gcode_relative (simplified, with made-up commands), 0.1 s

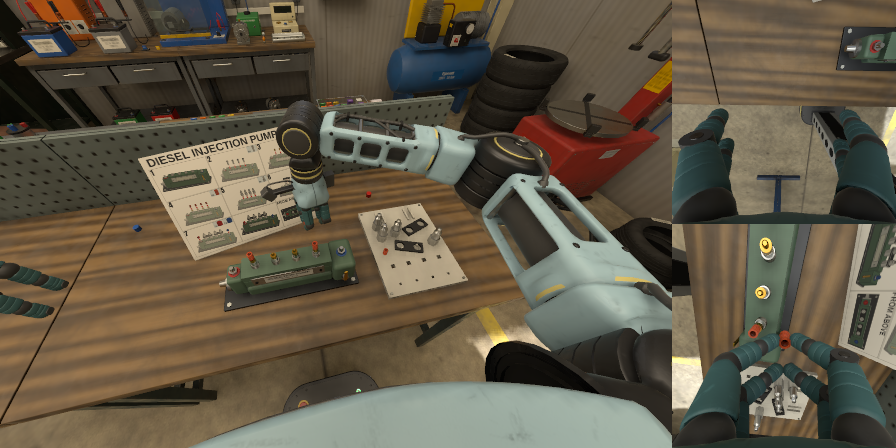R 465 -37 189, 0 0 -100, 98 19 0, 8, tips 18 -11 131, 19 13 131, -19 6 129, -19 -9 129. L 315 398 306, 0 0 -100, 0 -100 0, 112, tips 19 66 131, 19 -66 131, -19 -66 131, -19 66 131. Base. Head -13 52. Camera 127 -15 596, 60 -14 -78, -22 -98 0

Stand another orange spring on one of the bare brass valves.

T1 G91 G1 X-6.3 Y16.4 Z1.6 A-0.2 B0.1 C0.6 S0.0
